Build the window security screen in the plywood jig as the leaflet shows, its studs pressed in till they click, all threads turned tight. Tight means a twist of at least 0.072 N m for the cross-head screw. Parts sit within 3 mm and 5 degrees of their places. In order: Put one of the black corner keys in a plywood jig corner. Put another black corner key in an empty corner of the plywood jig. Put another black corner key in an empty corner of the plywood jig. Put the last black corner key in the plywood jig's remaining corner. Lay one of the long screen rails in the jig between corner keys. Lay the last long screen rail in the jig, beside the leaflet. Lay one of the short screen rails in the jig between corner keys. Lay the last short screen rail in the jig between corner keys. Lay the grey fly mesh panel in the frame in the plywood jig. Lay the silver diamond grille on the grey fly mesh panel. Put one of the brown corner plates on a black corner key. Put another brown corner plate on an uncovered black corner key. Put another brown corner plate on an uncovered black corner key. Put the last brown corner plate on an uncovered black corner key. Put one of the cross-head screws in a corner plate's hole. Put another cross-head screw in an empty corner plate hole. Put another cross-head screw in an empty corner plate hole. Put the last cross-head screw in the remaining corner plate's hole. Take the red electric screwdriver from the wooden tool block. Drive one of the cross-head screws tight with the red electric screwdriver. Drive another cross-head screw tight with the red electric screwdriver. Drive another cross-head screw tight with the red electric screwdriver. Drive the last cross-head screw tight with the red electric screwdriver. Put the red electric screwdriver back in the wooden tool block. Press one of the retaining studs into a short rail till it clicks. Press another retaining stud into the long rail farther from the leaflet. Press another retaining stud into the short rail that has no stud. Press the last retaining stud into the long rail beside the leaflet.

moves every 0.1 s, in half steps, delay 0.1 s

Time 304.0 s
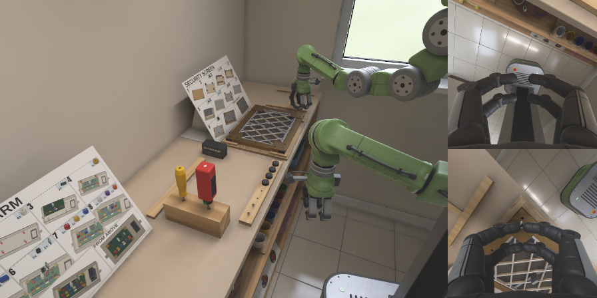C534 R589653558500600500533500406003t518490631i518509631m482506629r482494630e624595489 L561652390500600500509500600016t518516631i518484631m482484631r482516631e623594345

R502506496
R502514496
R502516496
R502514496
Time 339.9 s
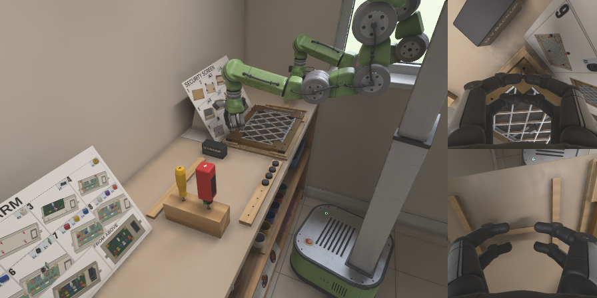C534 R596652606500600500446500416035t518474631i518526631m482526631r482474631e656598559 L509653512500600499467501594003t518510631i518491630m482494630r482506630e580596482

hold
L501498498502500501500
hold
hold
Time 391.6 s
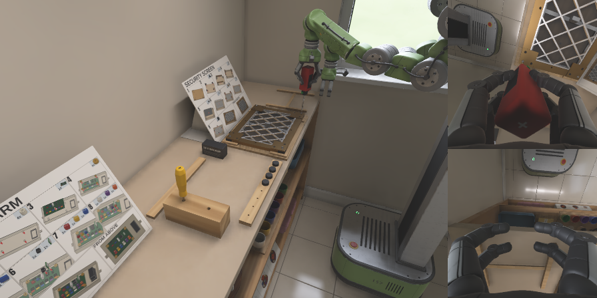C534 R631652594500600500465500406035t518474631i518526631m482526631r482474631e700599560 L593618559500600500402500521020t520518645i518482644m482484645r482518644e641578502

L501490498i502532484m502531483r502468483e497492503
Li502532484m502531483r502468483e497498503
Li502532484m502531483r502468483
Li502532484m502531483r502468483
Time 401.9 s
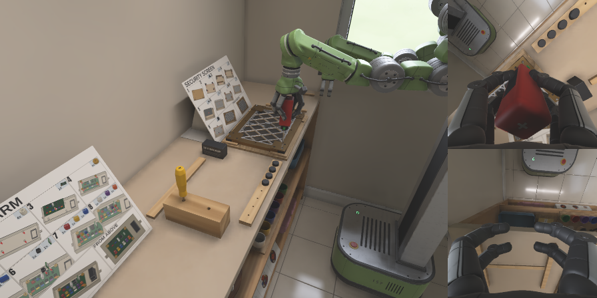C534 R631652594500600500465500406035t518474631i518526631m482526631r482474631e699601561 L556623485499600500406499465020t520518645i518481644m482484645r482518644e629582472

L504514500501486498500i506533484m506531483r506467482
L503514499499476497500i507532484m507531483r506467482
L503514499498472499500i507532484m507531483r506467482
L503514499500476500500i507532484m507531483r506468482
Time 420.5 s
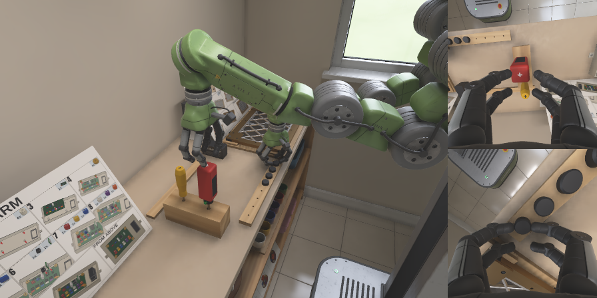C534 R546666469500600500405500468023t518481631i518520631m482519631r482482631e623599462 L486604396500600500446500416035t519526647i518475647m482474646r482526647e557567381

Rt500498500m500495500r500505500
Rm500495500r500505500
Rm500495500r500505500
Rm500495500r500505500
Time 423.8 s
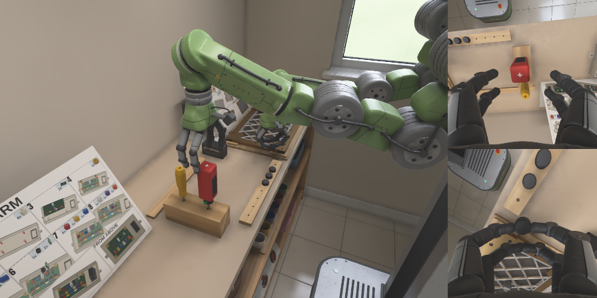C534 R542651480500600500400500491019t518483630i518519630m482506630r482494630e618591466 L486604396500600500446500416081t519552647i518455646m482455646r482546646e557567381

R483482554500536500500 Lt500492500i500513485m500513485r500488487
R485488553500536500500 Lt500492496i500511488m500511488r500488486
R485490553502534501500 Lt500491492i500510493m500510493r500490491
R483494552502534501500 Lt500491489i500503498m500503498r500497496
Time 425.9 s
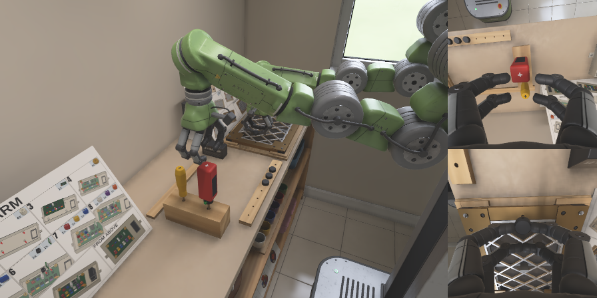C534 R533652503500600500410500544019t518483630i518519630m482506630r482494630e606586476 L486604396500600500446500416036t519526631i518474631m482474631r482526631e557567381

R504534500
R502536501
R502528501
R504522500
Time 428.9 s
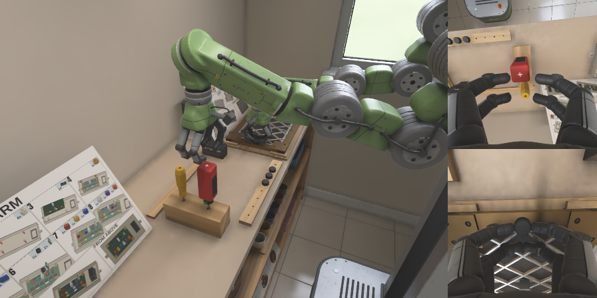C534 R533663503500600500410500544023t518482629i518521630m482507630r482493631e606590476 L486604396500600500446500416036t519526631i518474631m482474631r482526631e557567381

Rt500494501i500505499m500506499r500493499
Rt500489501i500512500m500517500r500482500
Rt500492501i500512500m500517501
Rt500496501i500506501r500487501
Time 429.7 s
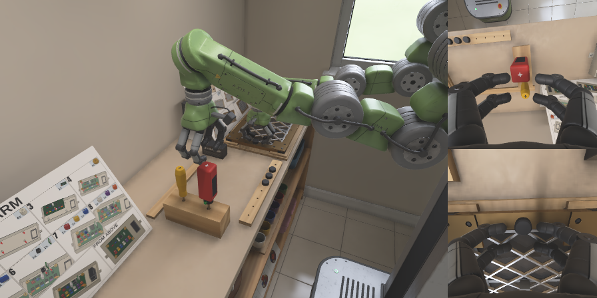C534 R533663503500600500410500544042t518470630i518528630m482526631r482474631e606590476 L486604396500600500446500416036t519526631i518474631m482474631r482526631e557567381

Rt500502500
Rt500504500i500498500m500498499r500503499
Rt500507499i500493498m500492497r500508497
Rt500509497i500488496m500488495r500512495
Rt500500501i500502501m500502501r500497501
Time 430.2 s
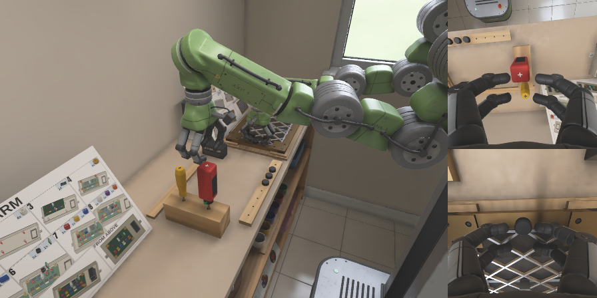C534 R533663503500600500410500544031t518476630i518523629m482522629r482479629e606590476 L486604396500600500446500416036t519526631i518474631m482474631r482526631e557566381

Rt500497501
Ri500507502m500508503r500492503
hold
Rt500499500
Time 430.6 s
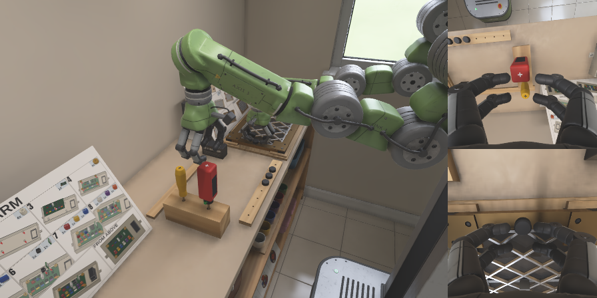C534 R533663503500600500410500544035t518475630i518526630m482525630r482475631e606590476 L486604396500600500446500416036t519526631i518474631m482474631r482526631e557566381

hold
R502490501e497504501
R502476501
R503464497500498500500i500499500
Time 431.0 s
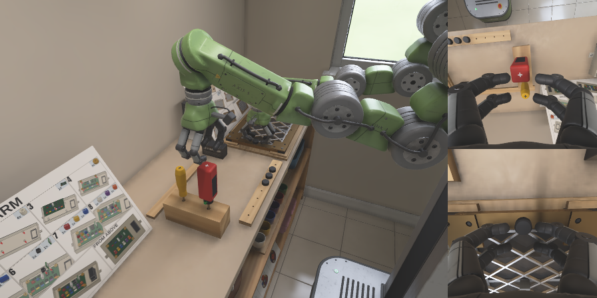C534 R533662503500600500410500544037t518474630i518527631m482526630r482474631e606590476 L486604396500600500446500416036t519526631i518474631m482474631r482526631e557567381

R504458491500496500500
R508464473500486500500
R512476453500474500500
R513486438500468500500
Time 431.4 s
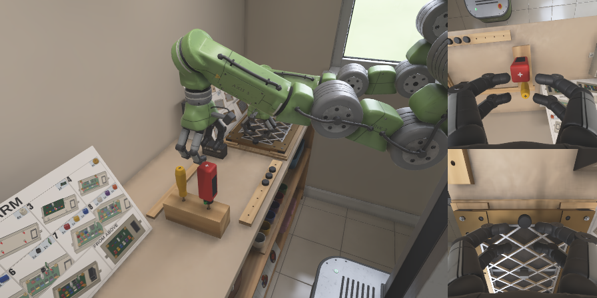C534 R534654499499600500407499537036t518474630i518526631m482526630r482474631e609589473 L486604396500600500446500416036t519526631i518474631m482474631r482526631e557567381

R512490433499466497500
R512496433499464497500
R514500434498464499500
R515504432498466499500
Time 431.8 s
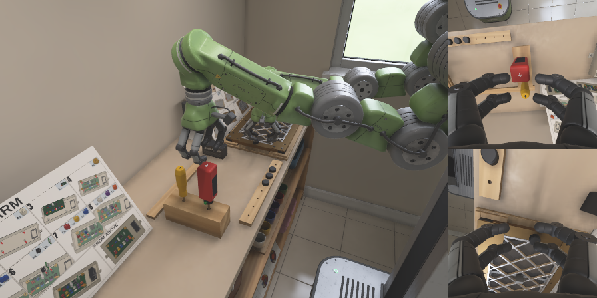C534 R537653484500600500401500512036t518474630i518526631m482526630r482474631e613590467 L486604396500600500446500416036t519526631i518474631m482474631r482526631e557567381

R515504432500466500500
R514508434500464500500
R514512434498464499500
R512518440498468499500
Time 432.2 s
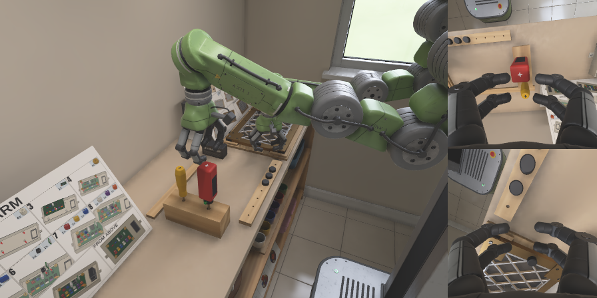C534 R539654470500600501401500485036t518474630i518526631m482526630r482474631e617593462 L486604396500600500446500416036t519526631i518474631m482474631r482526631e557567381

R512524448500472500500
R509526465500482500500
R506528483497492501500
R504520495
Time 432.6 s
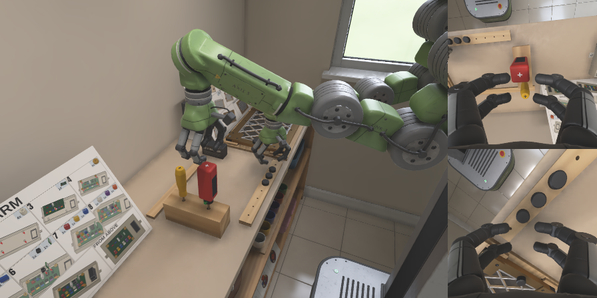C534 R541659460500600501405500468036t518474630i518526631m482526630r482474631e619595459 L486604396500600500446500416036t519526631i518474631m482474631r482526631e557567381

hold
R502498501500500500500
R502498501
hold
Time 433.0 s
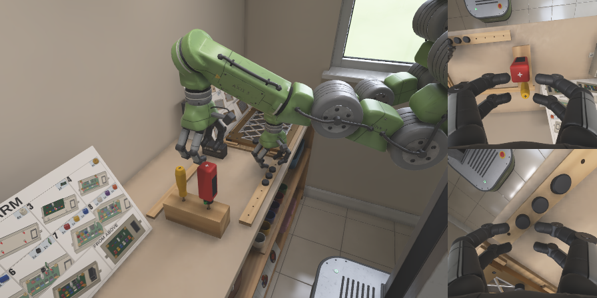C534 R541661460500600500405500468036t518474630i518526631m482526630r482474631e619596459 L486604396500600500446500416036t519526631i518474631m482474631r482526631e557567381

hold
hold
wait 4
R502506501
R502514501
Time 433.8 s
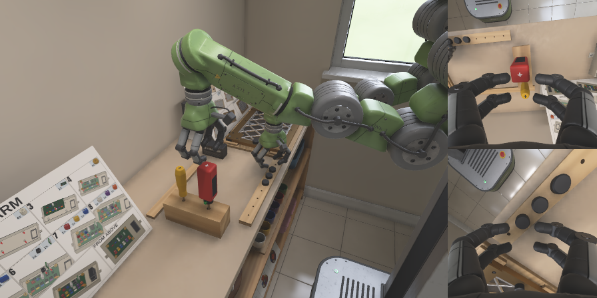C534 R541662460500600500405500468036t518474630i518526631m482526630r482474631e618596459 L486604396500600500446500416036t519526631i518474631m482474631r482526631e557567381

R502516501
R502514501
R503512499
R503510499
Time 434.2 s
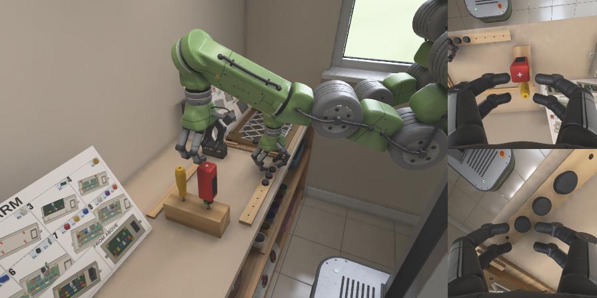C534 R541666460500600500405500468036t518474630i518526631m482526630r482474631e618597459 L486604396500600500446500416036t519526631i518474631m482474631r482526631e557567381

hold
hold
Rt500503500i500497500m500497500r500503500
Rt500505500i500495500m500495500r500505500
Ri500495500r500505500
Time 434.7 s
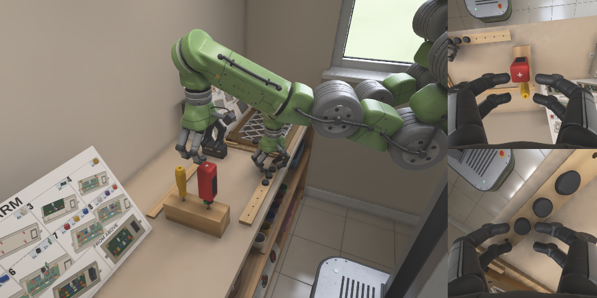C534 R541666460500600500405500468031t518476630i518524631m482523630r482476631e618597459 L486604396500600500446500416036t519526631i518474631m482474631r482526631e557567381

Rt500503500i500495500m500495500r500505500
Rt500502500i500495500m500495500r500505500
Rt500502500i500495500m500495500r500505500
Rt500503500i500495500m500495500r500505500
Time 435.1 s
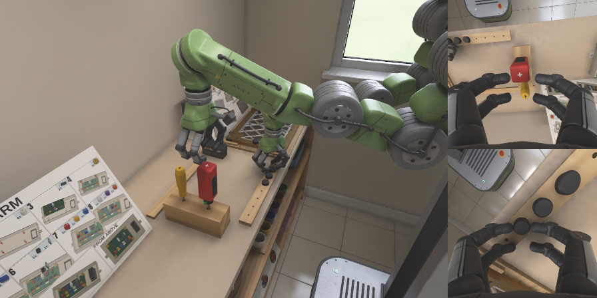C534 R541666460500600500405500468023t518480631i518519631m482518630r482482631e618597459 L486604396500600500446500416036t519526631i518474631m482474631r482526631e557567381

Rt500499500i500500499m500495500r500505500
Rt500498500i500501499m500495500r500505500
Rm500495500r500505500
Rm500495500r500505500
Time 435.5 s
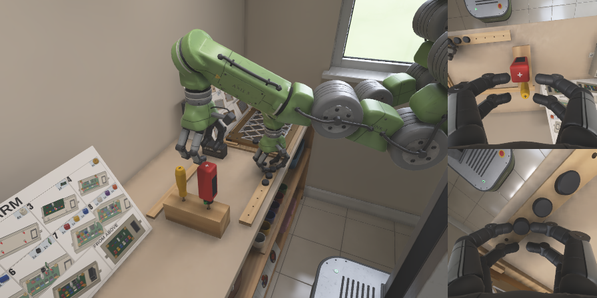C534 R541666460500600500405500468025t518478631i518519630m482512631r482488631e618597459 L486604396500600500446500416036t519526631i518474631m482474631r482526631e557567381

Rm500495500r500505500
Rm500495500r500505500
Rm500495500r500505500
Rt500506499i500495499m500496498r500504498
Rt500510497i500490496m500492495r500508495
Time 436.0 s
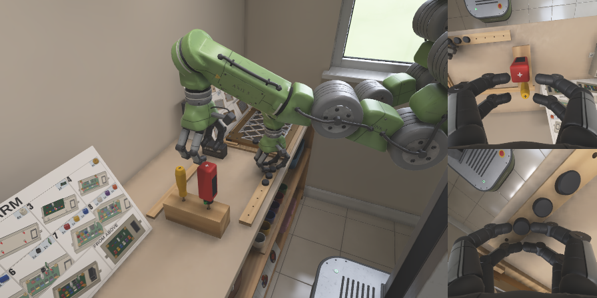C534 R541666460500600500405500468025t518478631i518519630m482507631r482493631e618597459 L486604396500600500446500416036t519526631i518474631m482474631r482526631e557567381

Rt500512495i500486493m500488491r500512491
Rm500489492r500511492
Rt500510496i500486494m500488493r500512493
hold
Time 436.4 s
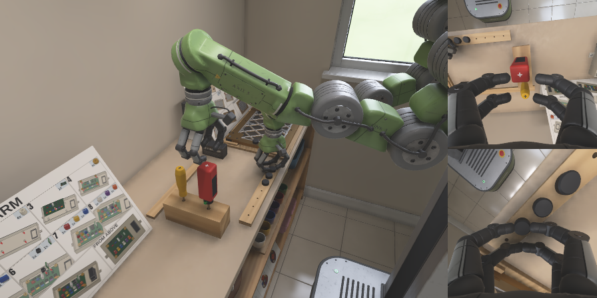C534 R541666460500600500405500468019t518483630i518518630m482506630r482494630e618597459 L486604396500600500446500416036t519526631i518474631m482474631r482526631e557567381

Ri500485493
Ri500485493
hold
R502498501
R502486501
R504474502
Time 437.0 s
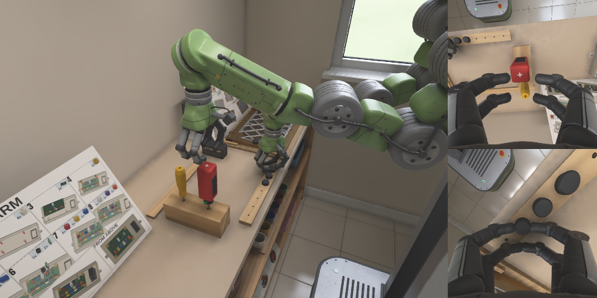C534 R541665460500600500405500468019t518483631i518518631m482506630r482494630e618597459 L486604396500600500446500416036t519526631i518474631m482474631r482526631e557567381

R505462504
R509458513
R520456538
R530458560
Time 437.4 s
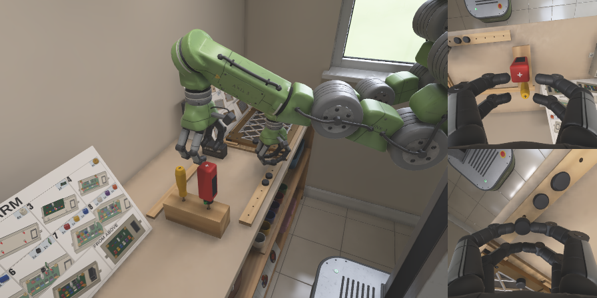C534 R543655465499600500405499468019t518483631i518518631m482506630r482494630e621594461 L486604396500600500446500416036t519526631i518474631m482474631r482526631e557567381

R539464579
R544472588e523500521
R545480590e521506521 Le500494500
R545484590
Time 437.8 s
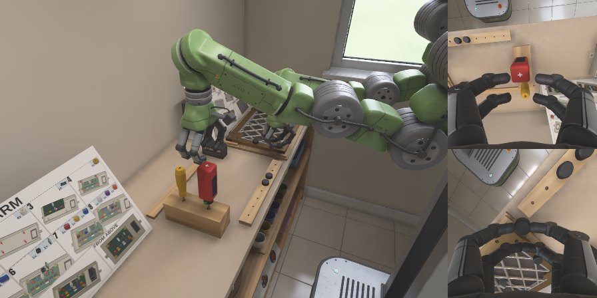C534 R551650482499600499405499468019t518483631i518518631m482506630r482494630e627594465 L486604396500600500446500416036t519526631i518474631m482474631r482526631e557566381

R545486590
R544488592
R544492592
R544494592
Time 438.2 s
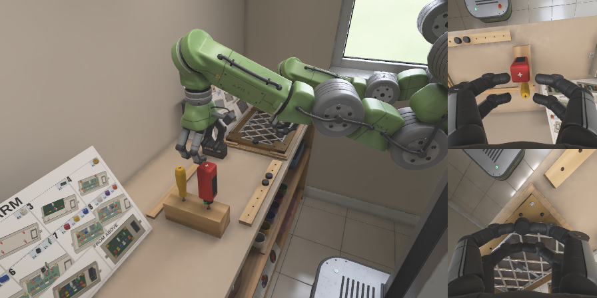C534 R560648502500600499405499468019t518483631i518518631m482506630r482494630e630594470 L486604396500600500446500416036t519526631i518474631m482474631r482526631e557566381

R545496590
R546500589
R541506580
R533510568
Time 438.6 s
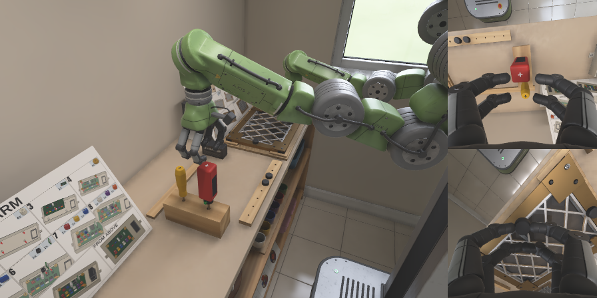C534 R569648521500600499405499468019t518483631i518518631m482506630r482494630e631594475 L486604396500600500446500416036t519526631i518474631m482474631r482526631e557566381

R522516543
R511520520
R504514506
hold
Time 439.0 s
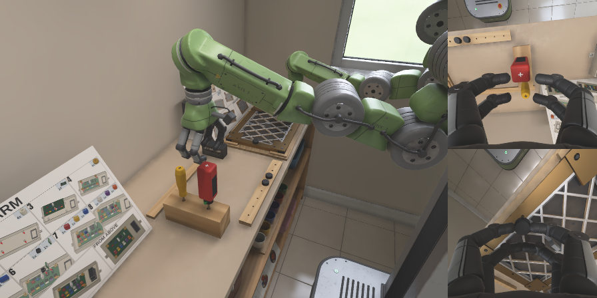C534 R572652527500600499405500468019t518483631i518518631m482506630r482494630e631596478 L486604396500600500446500416036t519526631i518474631m482474631r482526631e557566381

hold
hold
hold
hold
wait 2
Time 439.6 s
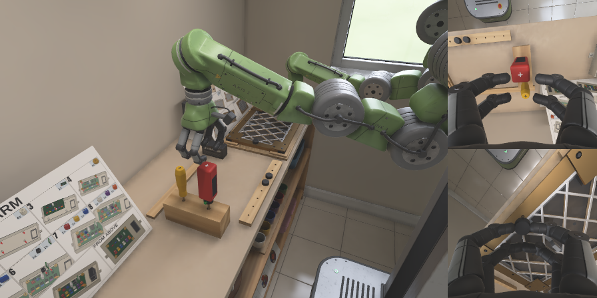C534 R572652527500600500405500468019t518483631i518518631m482506630r482494630e631596477 L486604396500600500446500416036t519526631i518474631m482474631r482526631e557566381

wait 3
R503516499
R503532499
R501536498
R501530498
